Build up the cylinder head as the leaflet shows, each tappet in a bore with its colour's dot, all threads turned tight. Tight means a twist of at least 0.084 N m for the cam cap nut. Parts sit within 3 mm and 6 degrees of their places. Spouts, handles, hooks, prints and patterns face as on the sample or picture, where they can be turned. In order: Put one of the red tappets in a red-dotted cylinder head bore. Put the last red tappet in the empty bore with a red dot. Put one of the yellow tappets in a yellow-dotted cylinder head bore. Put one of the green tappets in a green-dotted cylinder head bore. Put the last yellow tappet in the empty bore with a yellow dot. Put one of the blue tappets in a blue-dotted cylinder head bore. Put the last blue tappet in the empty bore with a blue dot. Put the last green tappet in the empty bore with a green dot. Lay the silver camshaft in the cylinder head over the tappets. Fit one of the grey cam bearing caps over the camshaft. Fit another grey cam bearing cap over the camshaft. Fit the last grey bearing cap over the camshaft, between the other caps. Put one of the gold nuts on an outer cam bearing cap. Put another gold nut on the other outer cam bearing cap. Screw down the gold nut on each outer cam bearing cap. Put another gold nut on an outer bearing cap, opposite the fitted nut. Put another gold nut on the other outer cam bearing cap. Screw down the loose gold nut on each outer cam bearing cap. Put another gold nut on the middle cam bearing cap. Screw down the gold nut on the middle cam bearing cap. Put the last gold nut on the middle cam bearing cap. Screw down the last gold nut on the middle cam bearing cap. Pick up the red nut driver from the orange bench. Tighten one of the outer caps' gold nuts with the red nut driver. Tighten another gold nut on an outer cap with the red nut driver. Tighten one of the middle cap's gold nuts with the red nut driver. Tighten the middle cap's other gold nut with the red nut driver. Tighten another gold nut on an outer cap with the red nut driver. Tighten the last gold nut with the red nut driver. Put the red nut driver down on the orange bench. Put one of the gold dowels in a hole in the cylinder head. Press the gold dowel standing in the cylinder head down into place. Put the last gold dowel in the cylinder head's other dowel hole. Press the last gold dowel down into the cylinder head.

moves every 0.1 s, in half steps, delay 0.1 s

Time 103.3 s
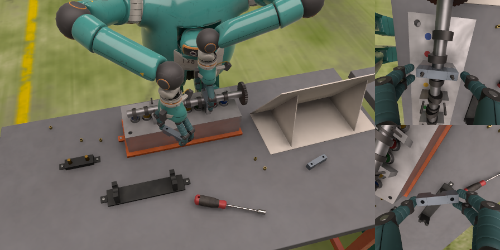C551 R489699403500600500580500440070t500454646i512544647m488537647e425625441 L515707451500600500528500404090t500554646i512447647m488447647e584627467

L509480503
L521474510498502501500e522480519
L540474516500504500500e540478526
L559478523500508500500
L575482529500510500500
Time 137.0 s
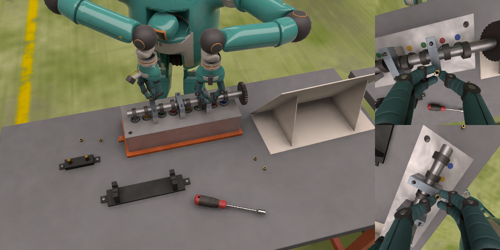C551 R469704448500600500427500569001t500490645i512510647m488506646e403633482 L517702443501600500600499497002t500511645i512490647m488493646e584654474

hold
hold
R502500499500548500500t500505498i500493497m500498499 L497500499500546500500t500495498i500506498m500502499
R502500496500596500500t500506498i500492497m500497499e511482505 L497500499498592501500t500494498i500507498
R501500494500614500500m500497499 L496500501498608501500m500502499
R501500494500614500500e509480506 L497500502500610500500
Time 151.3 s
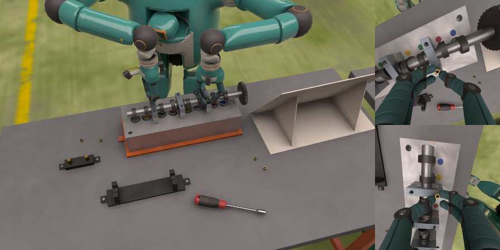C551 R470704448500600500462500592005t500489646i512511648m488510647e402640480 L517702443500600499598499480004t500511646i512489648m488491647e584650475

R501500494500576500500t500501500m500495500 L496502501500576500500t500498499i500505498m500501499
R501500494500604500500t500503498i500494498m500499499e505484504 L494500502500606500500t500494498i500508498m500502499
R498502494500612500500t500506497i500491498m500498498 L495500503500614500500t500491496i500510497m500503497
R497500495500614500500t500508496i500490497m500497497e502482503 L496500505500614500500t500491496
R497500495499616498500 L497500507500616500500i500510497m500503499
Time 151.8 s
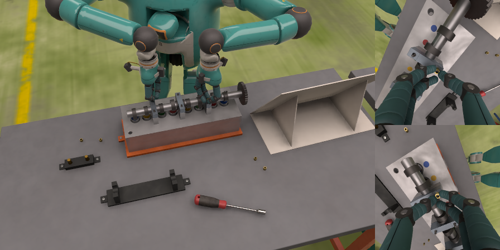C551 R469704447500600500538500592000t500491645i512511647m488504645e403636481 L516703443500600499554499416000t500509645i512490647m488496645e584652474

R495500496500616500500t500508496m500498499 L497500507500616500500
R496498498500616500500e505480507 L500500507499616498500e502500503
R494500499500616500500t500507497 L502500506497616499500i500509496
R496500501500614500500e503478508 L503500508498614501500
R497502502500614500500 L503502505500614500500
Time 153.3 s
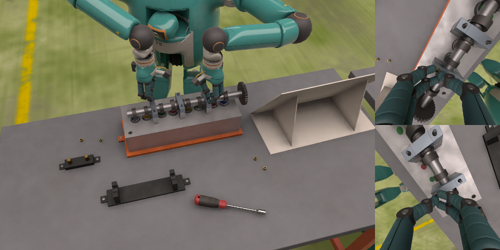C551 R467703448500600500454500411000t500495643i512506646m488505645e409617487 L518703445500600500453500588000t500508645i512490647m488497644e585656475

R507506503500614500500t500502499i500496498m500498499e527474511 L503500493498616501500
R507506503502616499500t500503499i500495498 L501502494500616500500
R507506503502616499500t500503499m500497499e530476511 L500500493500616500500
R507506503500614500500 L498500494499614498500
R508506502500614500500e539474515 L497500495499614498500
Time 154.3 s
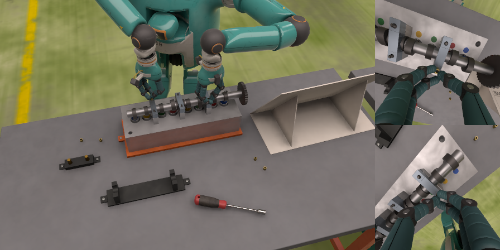C551 R468703448500600500411500546000t500497643i512507646m488505645e420608492 L518702443501600500588499548000t500509645i512490647m488497645e584658474

Rt500501499i500495498m500498499 Lt500499499i500503498m500499500
R505504504t500495501i500500499m500503500 L500500500500498500500t500499499i500499500m500501499
R503502505500468500500t500490502i500505500m500508501 L503498501500470500500t500501500i500498500m500500499
R502502506501422502500t500489503i500507501m500509502 L504498502501426502500t500502500i500497500m500498500
R496502505503394501500t500492502i500507501m500507501e470526484 L503500505501396502500t500504500i500496500m500496500
R494502502502386499500i500505501 L503500505500386500500t500505500i500496500m500493501
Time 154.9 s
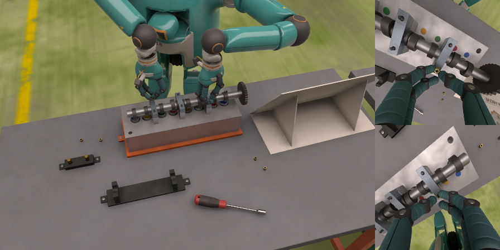C551 R469703449500600500401500511008t500487645i512512646m488512646e416611490 L518702444500600500565500576003t500511645i512487647m488495644e585658475

R494502499500384500500e467528486 L501500504502384499500i500498499m500493501
R493502497500384500500i500500499 L499500506502384499500i500500499m500494501
R495500496502384499500i500499500e477528487 L499500506502384499500m500496501e505490504
R495500496502386499500 L499500506500386500500i500501500
R497500495500386500500 L498500504500386500500
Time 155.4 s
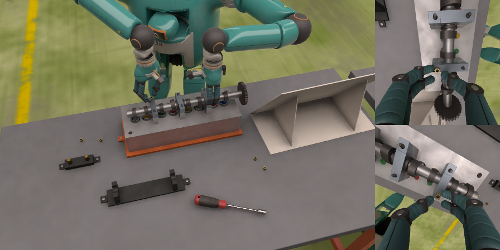C551 R467703448500600501443501418013t500485646i512515647m488514646e408618487 L518702445500600501465499593012t500515645i512485647m488487646e585656475

R498504494500386500500e487528487 L498502504503384501500
R500502493500384500500 L495500503501384502500
R501502494500384500500e492524491 L494500502500384500500
R501500494500386500500 L494500499502384499500
R502500496500386500500 L494500499503386501500
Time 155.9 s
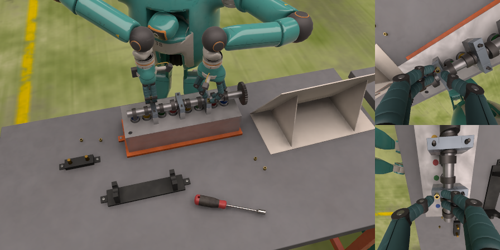C551 R467703447500600501545501411013t500485646i512515647m488514646e405625484 L517702446499600500401499513012t500515645i512486647m488486646e585654475

R503504498503386501500e496524491 L494504499503386501500
R505500497500384500500 L496500498502384499500
R506500498500384500500e498518494 L496500498502384499500
R504502499500384500500 L495500496500384500500
R506500501500384500500e500518493 L497500495500386500500e497486499
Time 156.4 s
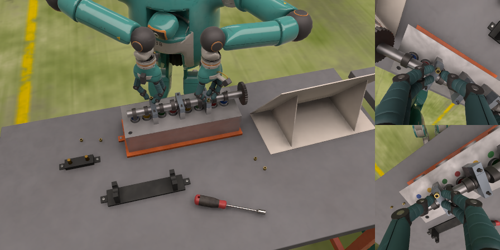C551 R468703446499600500600501497013t500485646i512515647m488514646e404632482 L516702445498600500441499419012t500515645i512486647m488486646e585653475

R506502501501386502500 L498502494502386499500
R506500501502386499500e499516496 L501500494502384499500
R504500502502386499500 L503500493500384500500
R503500505500386500500 L504500495500386500500
R502504506500384500500e497516495 L503502498503386501500
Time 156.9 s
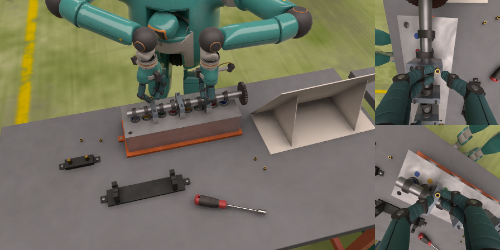C551 R469703446500600500551500586013t500484646i512515647m488514646e403637480 L516702444499600498543499410012t500515645i512486647m488486646e584651475

R502500506500384500500 L505500497503384501500
R499500506500386500500 L505500497500384500500
R498500504500414500500e494508499 L503498498500414500500
R499500503502460499500 L502500499500460500500
hold
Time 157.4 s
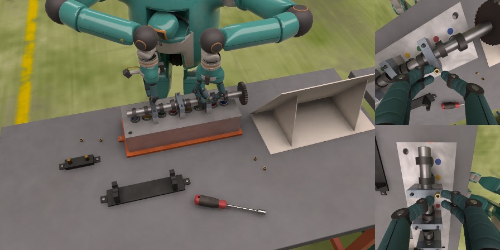C551 R469703448500600500463500593013t500485646i512515647m488514646e402639480 L517702443500600499598500479012t500515645i512486647m488486646e584650475

R502500499500500500500 L500500500
Rt500502500i500499500 Li500501500
R500502500t500506500i500495500m500495500 L498502501t500496500i500505500m500504500
Ri500495500 L497504499502502499500
R500504500t500506500i500494500m500495500 Lt500496500i500505500
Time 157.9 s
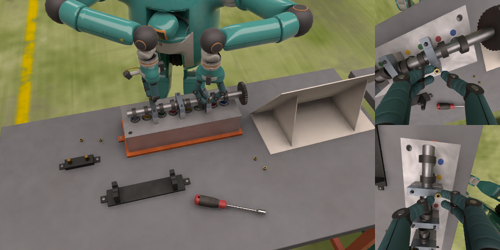C551 R470703448500600500461500592007t500488646i512512647m488512647e402639480 L517702443500600499598499480008t500513645i512488647m488488646e584650475

R500502500t500506500i500499500m500495500 Lt500496500i500501500m500504500
R502502499500530500500t500500499i500500499m500495500 L500502500501528502500t500501500m500504501
R501502497500576500500t500502499i500497499m500498500 L498502501501574502500t500501500
R499502496500606500500t500505498i500494498m500499499e502486503 L496500501500606500500m500504500
R498498494499614498500t500509497i500492498m500497498 L495498503498616501500t500495499i500504499m500501499
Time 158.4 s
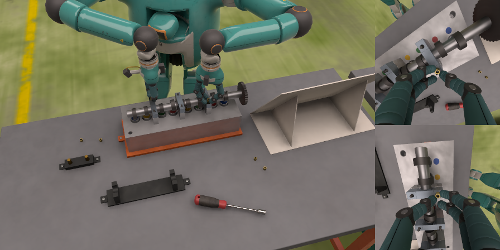C551 R470704447500600500497500600001t500490646i512511647m488506647e403638480 L517703443500600500584500446004t500512646i512489647m488493647e583651474

R497498495499616498500t500511496i500491497m500496498e502482506 L496500505498616501500t500492498i500506498m500503498e500500500
R497500495500614500500 L496502505500614500500t500491496i500508496m500504497
R496500498500614500500t500509496m500498499e503480505 L497500507500614500500i500509496
R494502499500616500500i500490496 L500502507498616501500t500492497m500503499
R496500501500616500500 L500500507498616501500i500509497
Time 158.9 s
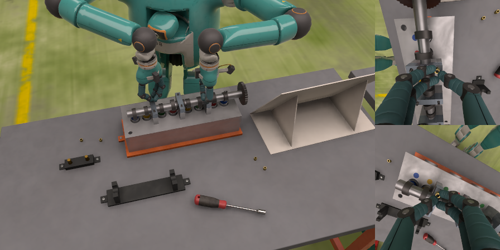C551 R469704446500600499586500551000t500493646i512511647m488503645e403634481 L516703444500600500493500400000t500509645i512489647m488497644e584652474

R497500502499616498500e502480506 L502500506500616500500
R498500504499614498500 L503502505500614500500t500493497
R498500504499614498500e506476508 L505502507500616500500
R499500506499616498500 L505502504498616501500
R501500504499616498500 L507502503498616501500
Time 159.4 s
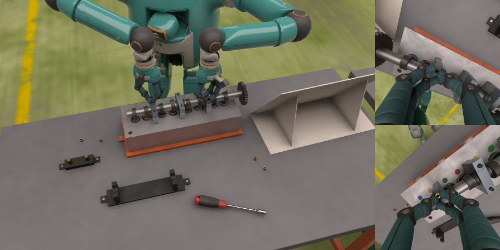C551 R467704446500600499586500448000t500493646i512511647m488503645e404628483 L516702446500600500409500459000t500508645i512489647m488498644e584654475

R502500506501614497500e510476508 L507502500500614500500
R503500505501614497500 L507502500500614500500
R505500504499614498500 L506502498500616500500
R506500505500616500500e516472509 L507502495500616500500i500511496e503500501
R508500504499616498500e521468510 L505502494501614502500
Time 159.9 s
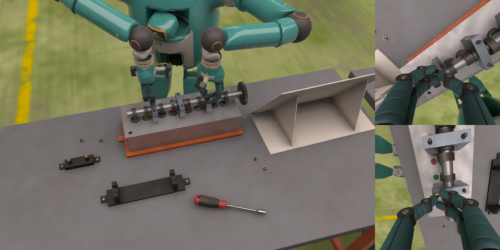C551 R466704448499600500495500400000t500493646i512511647m488503645e406622486 L518702446500600500420500561000t500508645i512489647m488498644e585656475

R508500502499614498500e521472510 L504502495501614502500
R508498502499614498500 L503502493498616501500
R509498499499616498500 L503502493498616501500
R507502500500616500500t500506498i500492497m500500499e528472512 L501502494500616500500t500497499i500508497m500499500
R506506501500614500500t500503499i500496499m500500501 L498502494500616500500
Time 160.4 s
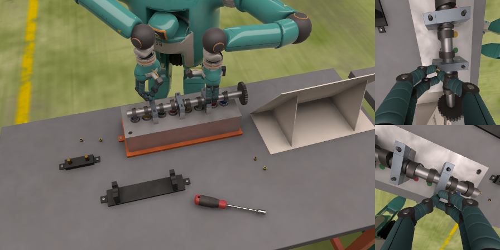C551 R468703449500600500410500457000t500497644i512508646m488504645e412614489 L519702444500600501515499599000t500508645i512490647m488498644e585657475

R507506503500614500500i500496498m500499500e538472513 L498502494498616501500
R508506502500614500500t500503498i500495498m500497499 L497502495498614501500
R506506501502586499500 L497502495500586500500i500506498
R504506502502540499500t500504498i500493497m500496498 L498502497500540500500
hold
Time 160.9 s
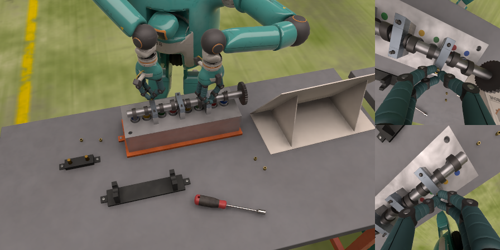C551 R468703448500600500411500545000t500497643i512508646m488505645e418609491 L518702443501600501587499548000t500509645i512491647m488497645e584658474

hold
R505504504i500494498m500497499 Lt500497499i500504499
R503502505500488500500t500499500i500497499m500501500 L502500499500490500500t500499500i500501500
R502502506500450500500t500492501i500503500m500506501 L503500501500450500500t500501500i500499500m500499500
R499502506502410499500t500488502i500506500m500509501e475520488 L504500502500408500500t500502500i500498500m500497500
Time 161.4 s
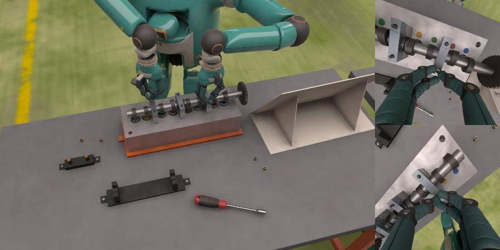C551 R468703448499600499408500540000t500497643i512508646m488506645e417610491 L518702443500600501585499553000t500509645i512490647m488497645e584658474

R497502502503388501500t500489502i500506500 L503500505500388500500t500504499i500497499m500496500
R494502499500384500500i500505501m500505501 L503500505500384500500t500505500i500496500m500495501e506488505
R493500497500384500500 L501500504500386500500t500503500i500496500m500496500
R494500499500384500500i500501500e478526489 L499498506500386500500i500498500m500497500
R495502496500386500500 L499502506502384499500t500501500m500496501
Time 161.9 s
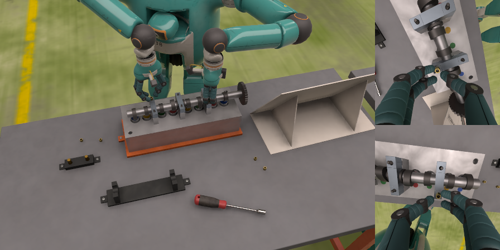C551 R467703449500600500419500442013t500485645i512515647m488514646e409617487 L518702444500600500499500600009t500514645i512485647m488492645e585656475

R497500495500386500500i500499500 L499500506502384499500m500496502
R497502495500384500500e483526490 L496502505501384502500m500496502
R498502494500384500500 L495500503500386500500m500497501
R499502496500386500500 L495500503500384500500
R501502494500386500500e492524491 L494500502500384500500
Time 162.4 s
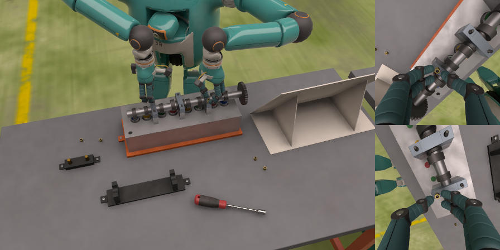C551 R467703447500600500512500401013t500484645i512514647m488514646e404625484 L518702446500600500411500546012t500515645i512485647m488487647e585655475

R501500494500386500500 L494500499500386500500
R504500495501384502500 L494500499500386500500
R504502495500384500500e499522491 L494502499503384501500e496488498
R505502497500384500500 L495500496503384501500
R504500499500386500500 L497498495500384500500
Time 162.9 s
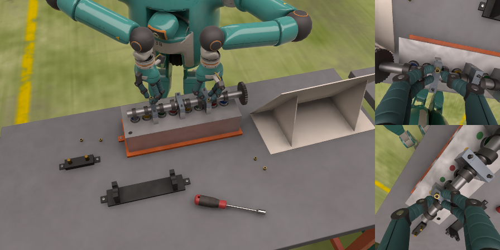C551 R468703446501600500593500463013t500484645i512514647m488514646e403631482 L516702446499600499417499444012t500515645i512485647m488486647e584653475

R506500501500386500500e500518493 L497502495500384500500
R506502501500384500500 L498502494500386500500
R507502503500384500500 L498500494502386499500
R505500504500384500500e502514496 L501498494502384499500
R505500504500384500500 L501500494500384500500
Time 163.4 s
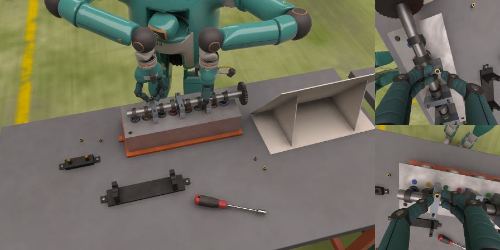C551 R469704446500600501577499564013t500484645i512514647m488514646e403636481 L516702444500600499509499400012t500515645i512485647m488486647e583651474

R502500503500386500500 L502500496500384500500
R502504506501386502500e497516495 L505504497500384500500
R501500504500386500500 L505500497500386500500
R501500504500392500500e496508498 L505500497500394500500
R499498503500432500500 L503498498500432500500
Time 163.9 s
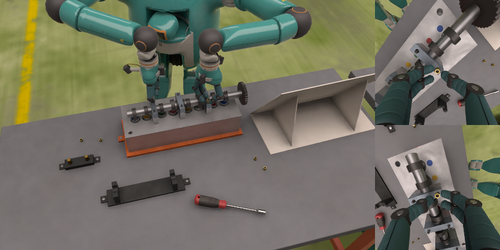C551 R470704448500600501481499598013t500484645i512514647m488514646e402640480 L517702443501600499592499460012t500515645i512485647m488486647e583650474

R499500503500476500500
R500500500500496500500 L500500500500496500500
hold
R500500500
Rt500504500i500496500m500496500 Lt500497501i500504500m500504500
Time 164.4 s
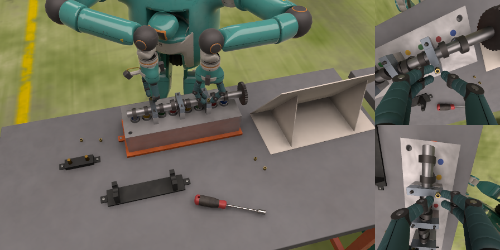C551 R470703448500600500461500592013t500484645i512514647m488514646e402640480 L517702443501600500598499480012t500515645i512485647m488486647e583650474

R498502501t500505500i500495500m500495500 L502502499501500502500t500496501i500505500m500505500
R498504501t500505500i500495500m500495500 L502504499t500495500i500505500m500505500
Rt500505500i500494500m500495500 Lt500494500i500505500m500505500
R500502500499508498500t500501500i500499500m500495500 L500502500498508501500t500496500i500501500m500505500
R501500497499548498500i500498499m500497500 L498502501498548501500t500498499i500503499m500501499e501496502
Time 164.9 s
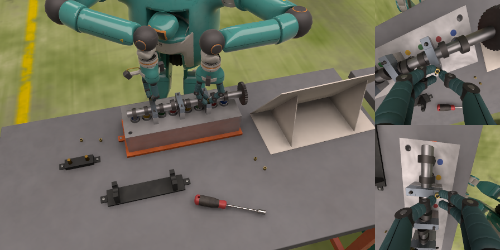C551 R469704448500600500464500593002t500489646i512510648m488508647e402640480 L517703443500600500597500477002t500510646i512489648m488493647e584650475

R501502494500590500500t500504498i500495498m500499499 L496502501500590500500t500495497i500505497m500502498
R500500493500610500500t500508497i500493497m500497498e507486503 L494500502500610500500t500492496i500508497m500504498
R498500494500614500500t500509496i500491497m500496498 L495500503498614501500t500492496i500508496m500504498
R497500495500616500500e503484505 L496500505498616501500i500509497
R497502495500616500500i500490496 L497502507500616500500m500502499
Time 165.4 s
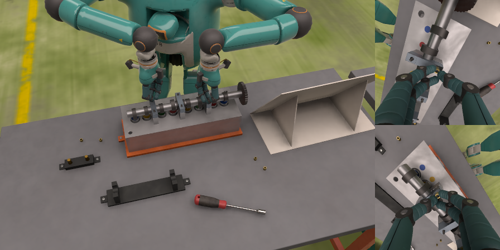C551 R469704447500600500556500583000t500492645i512510647m488503645e403637481 L516703443499600499537500407000t500508645i512489647m488497644e584651475

R496500498500616500500e501482504 L498500508500616500500
R496502498500616500500t500506498 L500500507498616501500
R494502499500614500500t500504499i500492497e499482506 L502500506498616501500
R494500502499614498500 L503500505498616501500
R494502502499616498500e498480508 L503502505500614500500
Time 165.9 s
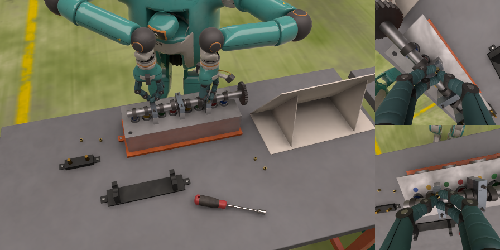C551 R468704446500600500600500491000t500492645i512510647m488503645e403632482 L516703445499600500436499424000t500508645i512490647m488497644e584654475

R495502503500616500500t500503499i500493497m500501500 L505502504500614500500
R497502502500616500500e506478508 L507500503498616501500
R498502504500614500500 L507500503498616501500
R499502506500614500500e506476508 L507502500498614501500
R499502506500616500500 L506504498500614500500t500498500i500506498m500499501e503502501
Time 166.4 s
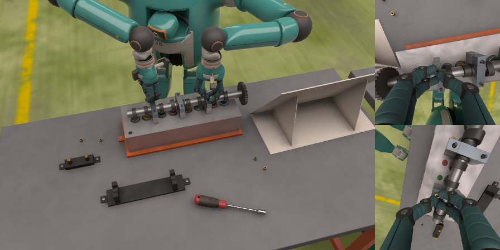C551 R466704447500600500539500408000t500492645i512509647m488504645e404626484 L517702446499600500402499520000t500506643i512491647m488497644e585655475

R502502506500614500500 L505504497500616500500t500498500i500505498
R502502506500614500500e512472511 L504504495498616501500
R503502505499616498500 L501504494498616501500
R506502505499616498500 L501504494498616501500
R505504504500614500500e521474510 L501504494500614500500
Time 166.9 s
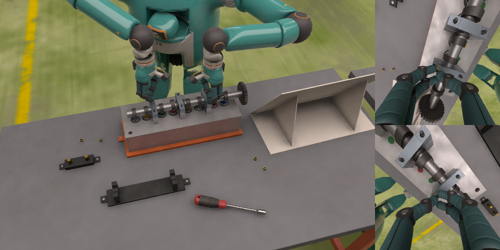C551 R467703449500600500438500422000t500493644i512507646m488504645e407619487 L518702445500600501471499596000t500506644i512490647m488496645e585656475

R505504504502614499500t500503499i500496499 L501504494500614500500
R505504504502616499500e530472511 L500504493498616501500
R505504504500616500500t500504498i500495498m500498499 L497504495498616501500
R507504503500614500500 L495504496498616501500
R507504503502606499500e532476512 L496504498500608500500
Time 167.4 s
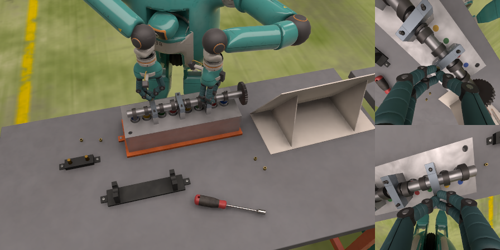C551 R468703448500600499402501517000t500496643i512506646m488505645e414612490 L518702443500600500570500572000t500506644i512491647m488496645e584658475

R506504505503568501500 L496504498500568500500
L499504498500526500500
R505502507
L499504503
Rt500503499i500495498m500497499
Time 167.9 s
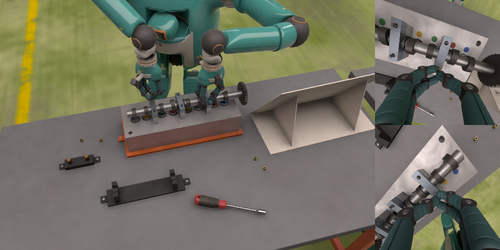C551 R468703448500600500411500546000t500496643i512506646m488505645e418609491 L518702443500600500588500547000t500506644i512491646m488496645e584659474

Rt500499500i500499499m500501500 Lt500501500i500502499m500498500
Rt500492502i500506500m500507501 Lt500507501i500497500m500492501
Rt500487503i500510501m500511502 Lt500511501i500493500m500489501
Rt500486503i500511502 Lt500511501i500493500m500490501
Ri500509502m500506501 Lt500507501i500494500
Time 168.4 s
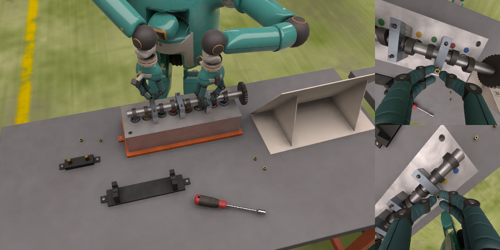C551 R469704449500600500411500546011t500485645i512514646m488514647e418610491 L518703443500600501588500547012t500515645i512486646m488486646e584659474

Rt500497500m500503500 Lt500503500i500498500
Ri500501500
hold
R500498500i500499499 L500496500
R500492500 L502490499t500499500
R501484502500496500500i500499500 L507484500500496500500
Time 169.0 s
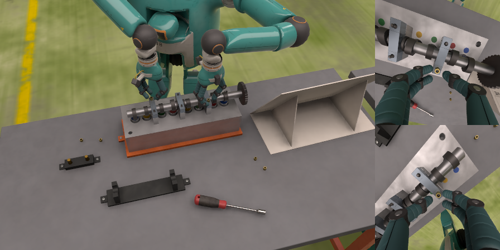C551 R469703449500600500411500545017t500482645i512517647m488516647e418609491 L518702443500600500588500547018t500518645i512483646m488483647e584658474

R503480505500488500500 L516480502500492500500
R507480510500474500500 L534478504500484500500
R510482515500458500500 L552480506500476500500e539478529
R512488518500444500500 L567486505500468500500
R516494520500436500500 L574490505500464500500
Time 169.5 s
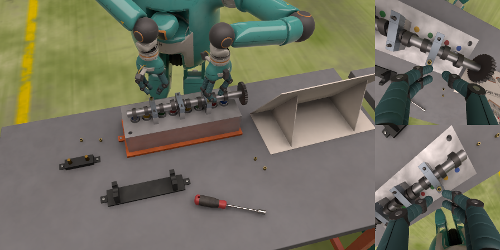C551 R470698451500600500403500523017t500482645i512516647m488517647e415609492 L527697444500600500580500560017t500517645i512483646m488483647e592654480

R517494522500432500500 L577492506500464500500
R516494523500432500500e496504498 L578492508500464500500
R515496521500438500500 L578492508502464499500
R514496520500448500500 L577492506502464499500
R509500513503464501500 L569494506500466500500
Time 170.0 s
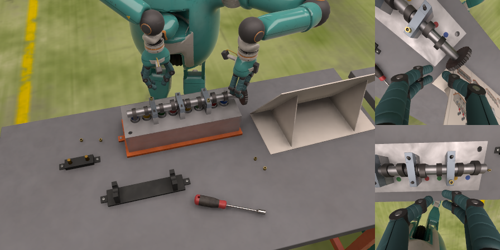C551 R475696457500600500407500463017t500482645i512516647m488517647e414610491 L548694446500600500555500583017t500517645i512483646m488483647e605650494

R505498507500478500500 L559494506500472500500
R501500502500490500500 L541496503500480500500
R500500500 L526498502500488500500
L512498499
R500500500500500500500
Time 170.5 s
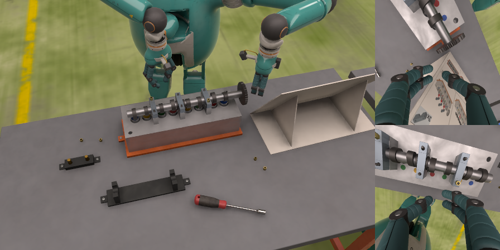C551 R476696459500600500413500450017t500482645i512516647m488517647e413611491 L560693447500600500538500593017t500517645i512483646m488483647e609647501

L500500500
hold
hold
B502498500
B504495500
B507491500
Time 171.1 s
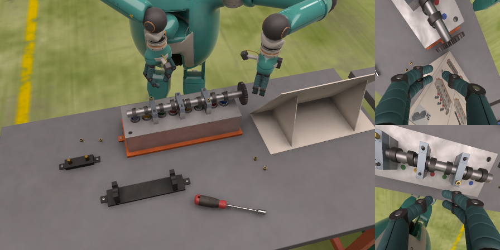C551 R476696458500600500413500450017t500482645i512516647m488517647e412611490 L560693446500600500538500592017t500517645i512483646m488483647e608647500

B509487500
B512483500
B515480500
B517477499
B519474499
